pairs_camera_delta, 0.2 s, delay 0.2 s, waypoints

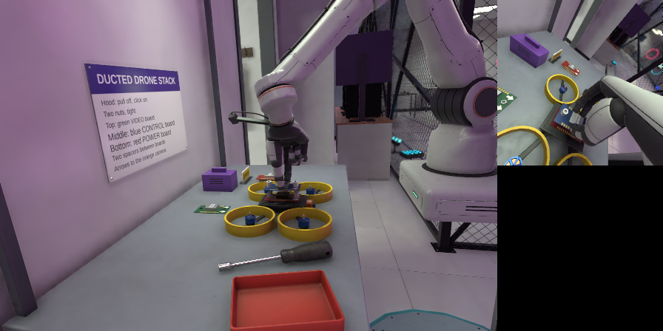R 99 42 865, 8 96 27, 27 -28 92, 25, tips 21 41 176, 34 87 178, 9 87 177, -14 58 81, -31 59 73. Base. Camera 1215, -8 -97 -25

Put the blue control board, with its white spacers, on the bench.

position x=+0 y=-4 z=-2 rotation rx=-0.1 ry=-0.4 rz=-0.1 grip=-15 thumb thumb_x=+2 thumb_y=+29 thumb_z=-9 index index_x=-2 index_y=-15 index_z=-5 middle middle_x=-1 middle_y=-13 middle_z=-5 ring ring_x=-1 ring_y=+2 ring_z=-1 little little_x=+0 little_y=+0 little_z=+0 | base forward=+0 left=+0 turn_left=+0.0
